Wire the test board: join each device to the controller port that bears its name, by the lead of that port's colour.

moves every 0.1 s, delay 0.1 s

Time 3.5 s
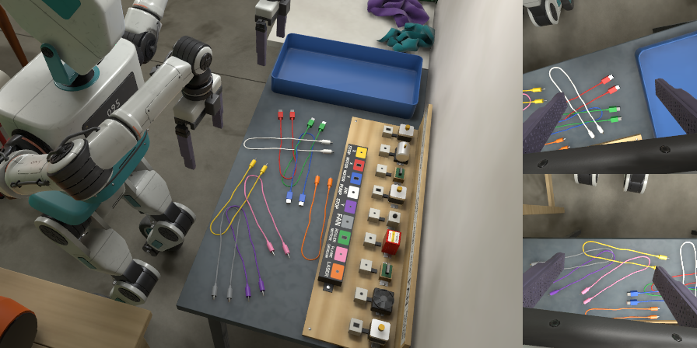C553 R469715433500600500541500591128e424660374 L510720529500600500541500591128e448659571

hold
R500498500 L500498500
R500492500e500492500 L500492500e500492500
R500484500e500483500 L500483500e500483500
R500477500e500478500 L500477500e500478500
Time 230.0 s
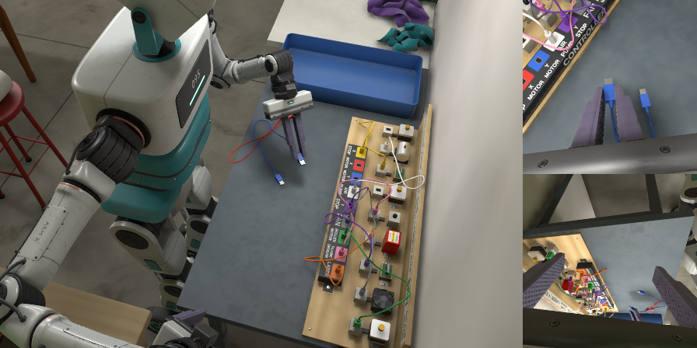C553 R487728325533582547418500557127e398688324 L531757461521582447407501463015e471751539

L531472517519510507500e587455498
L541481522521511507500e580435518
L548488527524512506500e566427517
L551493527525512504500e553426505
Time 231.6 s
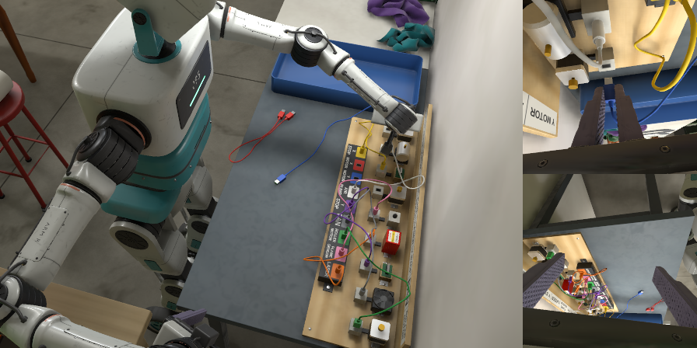C553 R487728325533582547418500557127e398689324 L602761499519571568404500527015e534694500

L499507497
hold
hold
hold
hold
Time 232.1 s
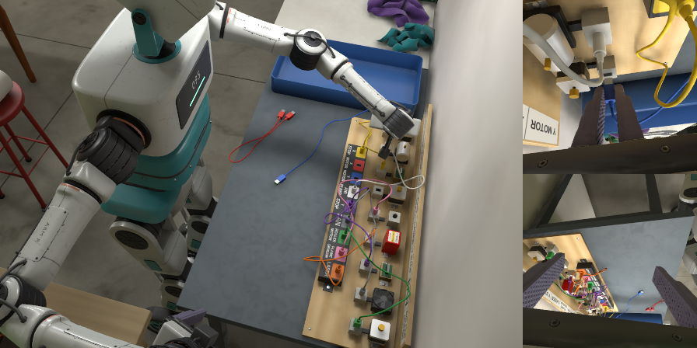C553 R487728325533582547418500557127e398689324 L602764498520571568404500528015e533696499

L500504501500499500500
L501507501
L501508500500500501500
L500508499
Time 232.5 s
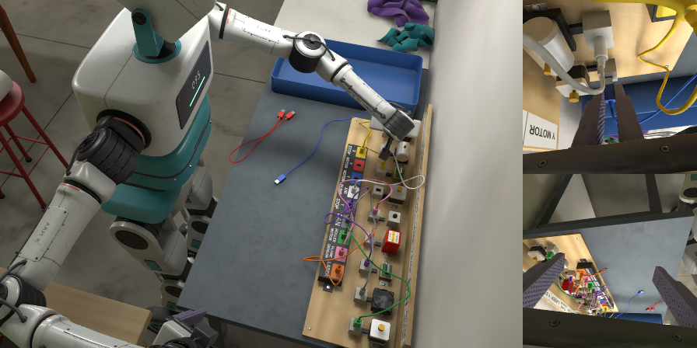C553 R487728325533582547418500557127e398689324 L602766498519571568404500527015e532697498

L499510499499500500500
L499513498
L499515496498500501500
L499518495497500502500
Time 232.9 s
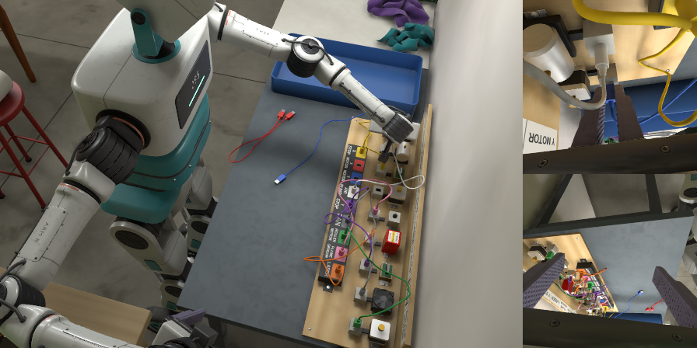C553 R487727325533582547418500557127e398689324 L602768498520570569404500527015e532699495

L498522494495501502500
L498521494
R502500500 L498522493
L498521494
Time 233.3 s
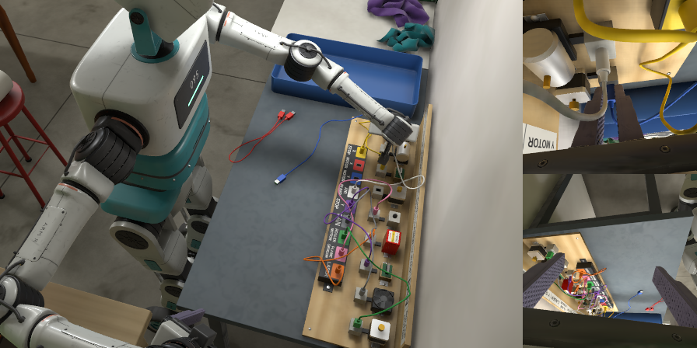C553 R486727325533582547418500557127e398689324 L602769498520570569404501527015e530700493

L499513497496501503500
L500505500498501502500
L500503500
L500503500
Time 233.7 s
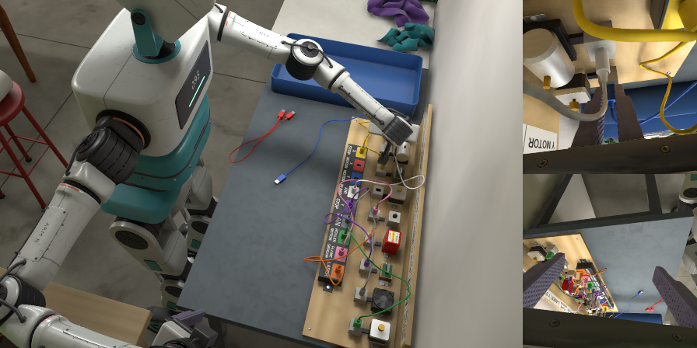C553 R487728325533582547418500557127e398689324 L602769498520570569404500527015e531700494

hold
hold
L500500500500500500500
hold
hold
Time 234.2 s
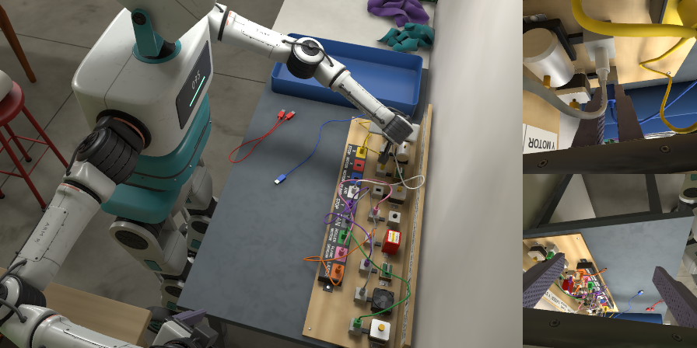C553 R487727325533582547418500557127e398689324 L602769498520570568404500527015e531700495

hold
L500500500500500500510
L500500500500500500509
hold
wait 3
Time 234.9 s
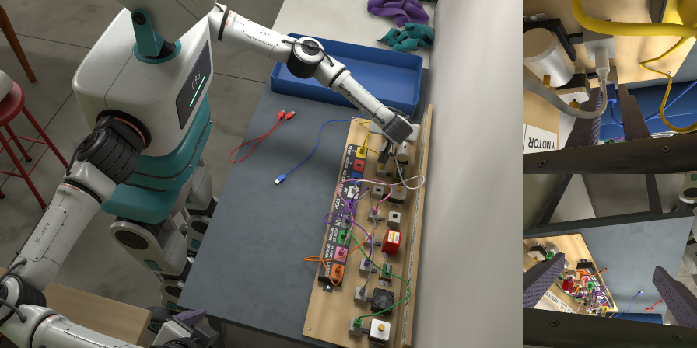C553 R487727325533582547418500557127e398689324 L602769498520570568404500527024e531700495

L500499499
L498494494499500500500
L496483488
L494468481
L491459478497501502507
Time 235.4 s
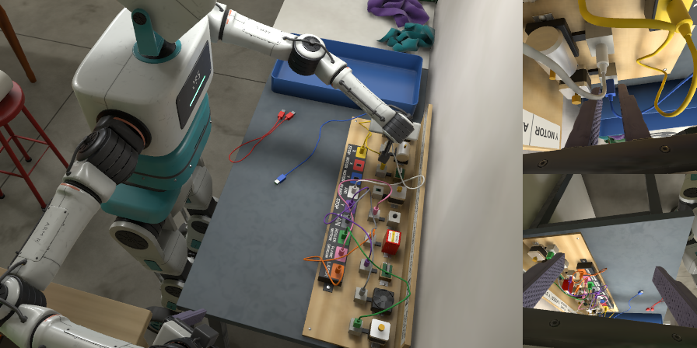C553 R487727325533582547418500557127e398689324 L601763494520571568404500528024e532698496

L485460483492503504500
L481464491488504504500
L472474490483505506500e505481549
L458487483479506508500e500482553
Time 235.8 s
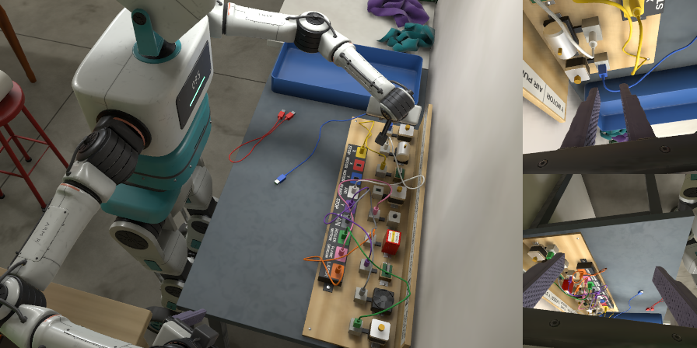C553 R487727325533582547418500557127e398689324 L594746487520581556406500533031e535688507

L446496478475508511500e496485554
L440501476471509514500e490495557
L437502475468510517500e485507556
L436502475467511520500
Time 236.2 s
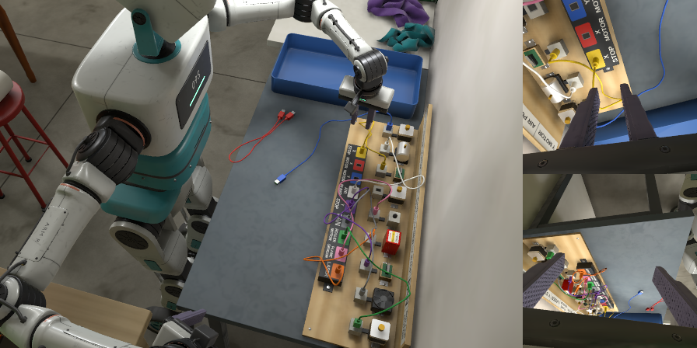C553 R487728325533582547418500557127e398689324 L570744477510598517411501546031e534682531

L436502474467512521500
L436507473469511522500
L439515475471511523500
L446530477474510522500
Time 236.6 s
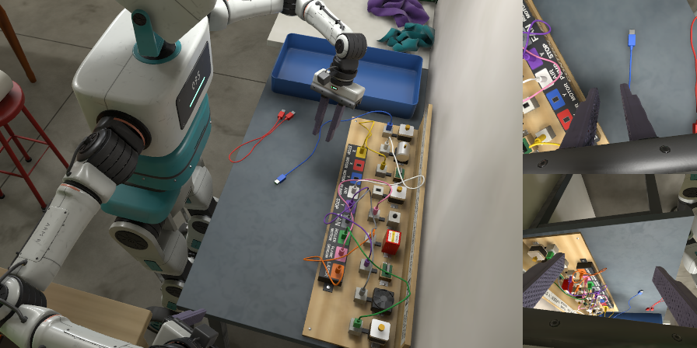C553 R487727325533582547418500557127e399689324 L538748465473591468422500563031e522695553

L454541480478508519500
L461544484484506514500
L468539487490504510500
L477528491495502505500
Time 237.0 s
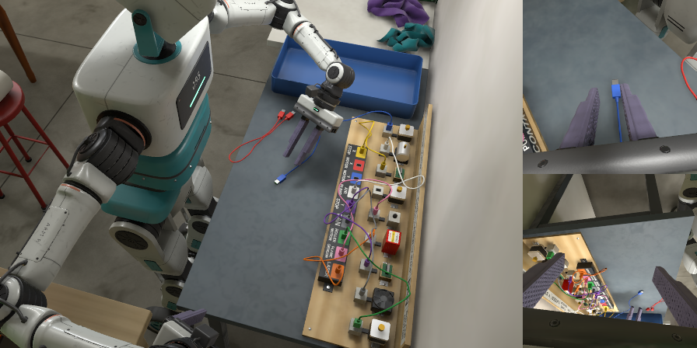C553 R487727325533582547418500557127e399689324 L522764458452573452429500570031e517706556

L487516495
L495507498
hold
hold
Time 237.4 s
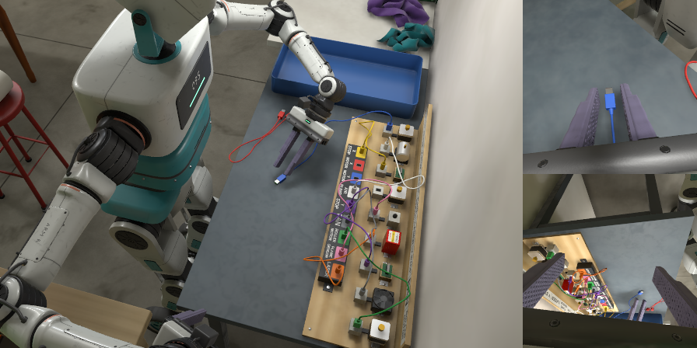C553 R487727325533582547418500557127e399689324 L517770456450571450429500571031e515711555

L500508499
L501516498500501500500
L501518498
L501516499500500500487
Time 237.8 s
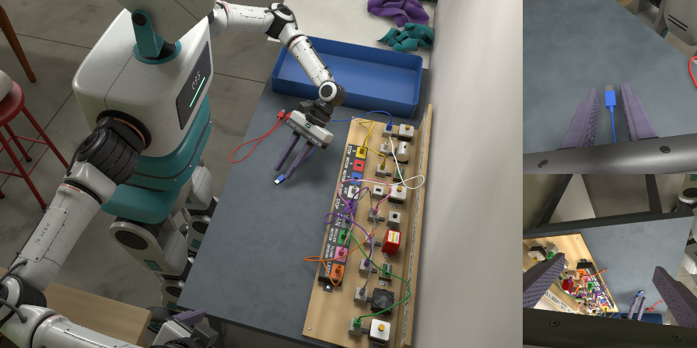C553 R487728325533582547418500557127e399689324 L517774456449571451430500572031e515713554

L500511500
L500506500500500500469
hold
L499501501
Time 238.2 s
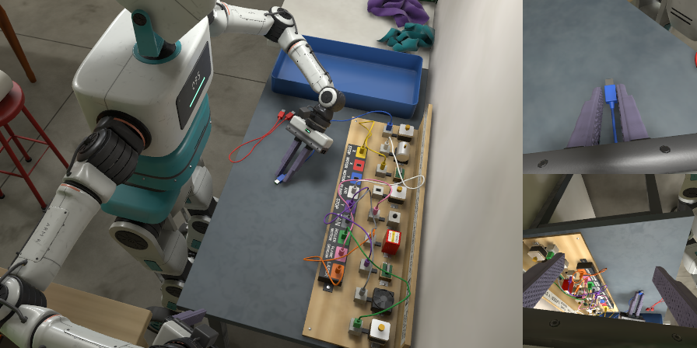C553 R487728325533582547418500557127e399689324 L518778455449570450430500571015e515715552

hold
L500500501
L504494500501502499500
L509485499503506497500
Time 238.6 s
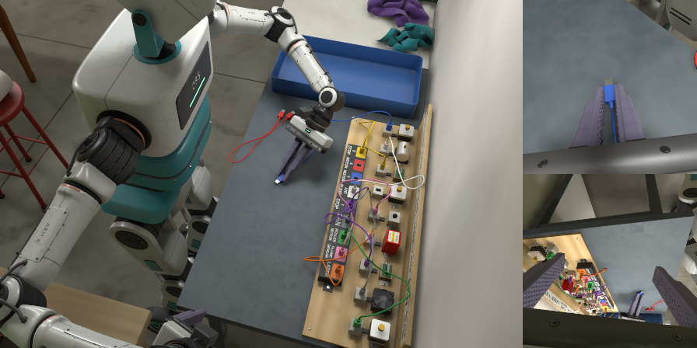C553 R487728325533582547418500557127e399689324 L518778456449571451430500572015e515715553

L516472497506516492500
L522462495509526487500
L523458493510534482500
L523458492509539478500
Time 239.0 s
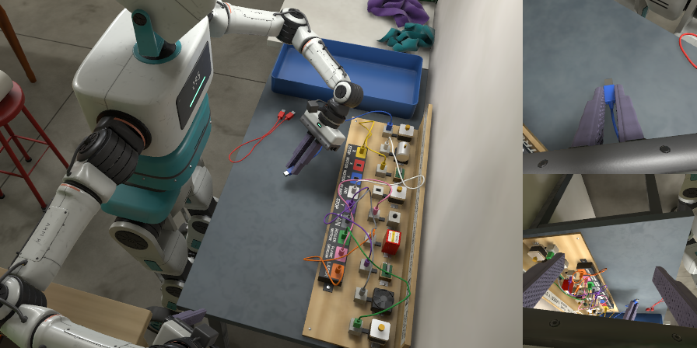C553 R487728325533582547418500557127e399689324 L526764454450582474455501589015e524709542

L524461492505541476500
L525466492501541475500e514464467
L527474494497542474500e508468483
L529480495493542475500
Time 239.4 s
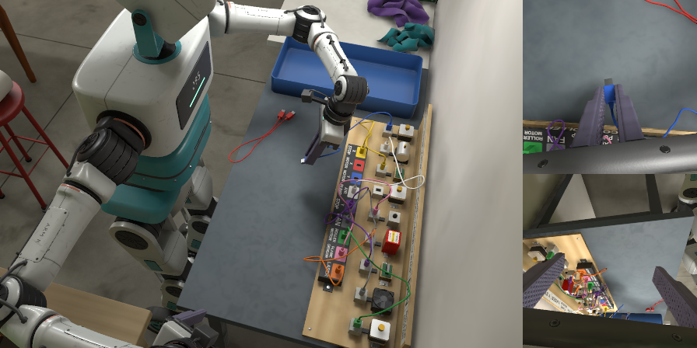C553 R487727325533582547418500557127e399689324 L537748450478598503517501599015e534693522

L530488495488542477500
L531494497485543479500
L532497499482543482500
L533498501479542485500
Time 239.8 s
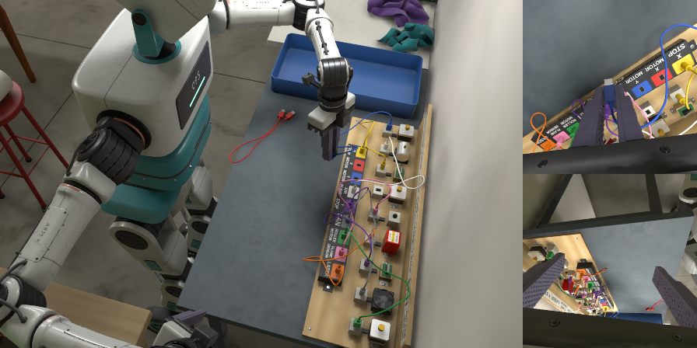C553 R487728325533582547418500557127e399689324 L550743449511598486575501567015e534688529

L531501502479538489500e479513548
L529503502481533493500
L527509502482531495500
L522520503482529498500
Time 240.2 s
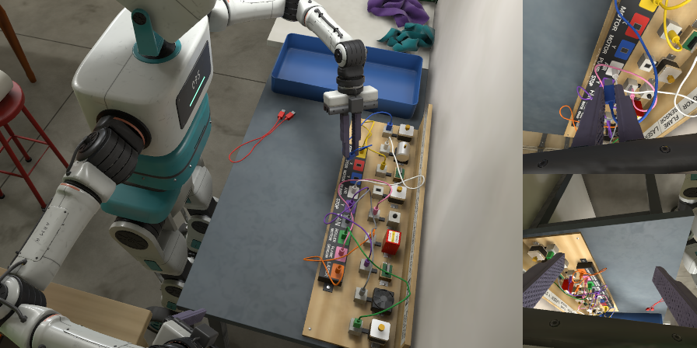C553 R487727325533582547418500557127e398689324 L564744449507587451599502516015e526694548

L518528504483528499500
L512531503485523499500e499532482
L505533501490516500500
L500527501495509500500
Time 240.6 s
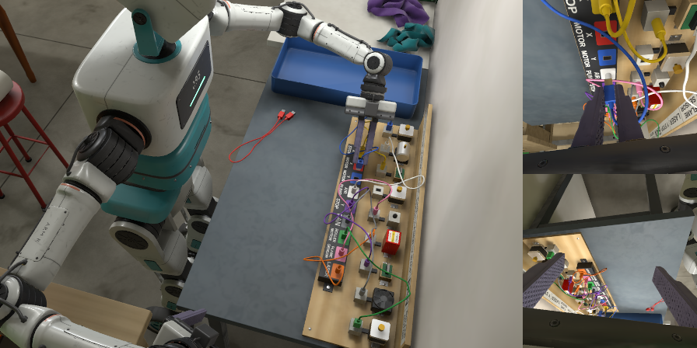C553 R487727325533582547418500557127e398689324 L571757451484573433598501478015e524706545

L500515501498504499500
L500507500
L500502500501500500500
hold
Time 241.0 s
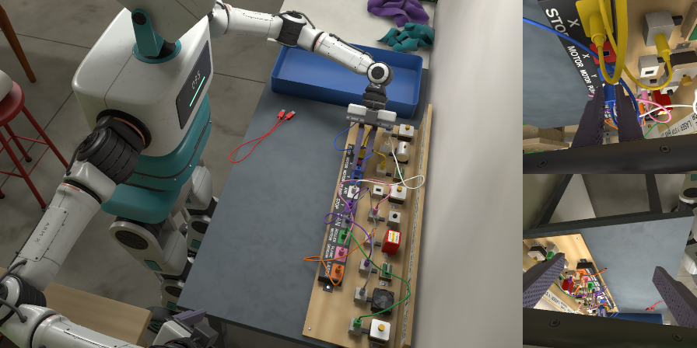C553 R487728325533582547418500557127e398689324 L571763451480570432596500473015e523711541

hold
L500500500
L501503499
L501506499499501499500
L500508500
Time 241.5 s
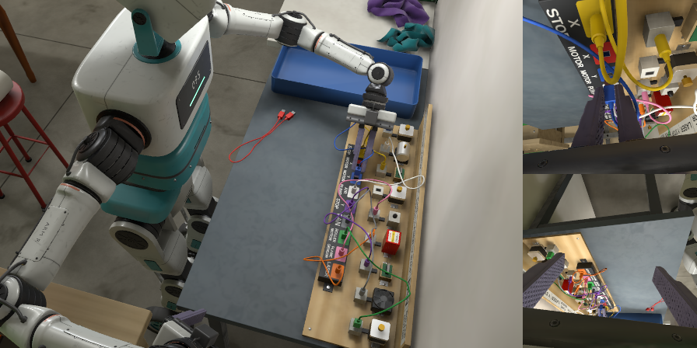C553 R487728325533582547418500557127e398689324 L571763451480571432596500473015e523711541

L501509501500500500500
L501510501501500500500
L500511502502500500500
L501515504503499499500
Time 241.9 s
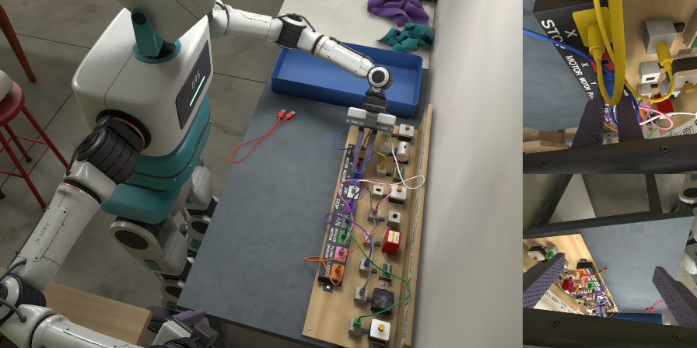C553 R487727325533582547418500557127e398689324 L571766451480570432596500472015e523712540

L501517505
L501520506504500500500
L502523507505500500500
L502520507
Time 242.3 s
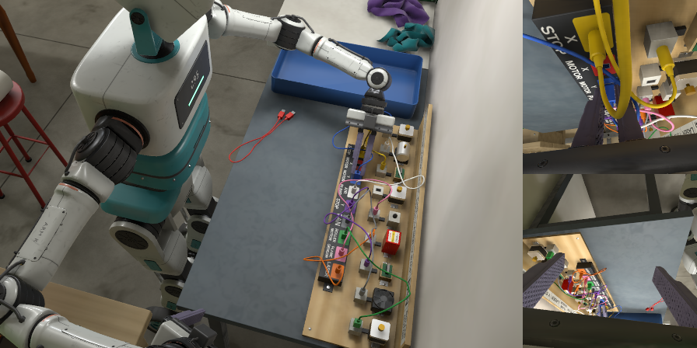C553 R487727325533582547418500557127e398689324 L571768451480570431596499472015e523713539

L502518506
L501511503504499500500
L500503500502499500500
L500501500
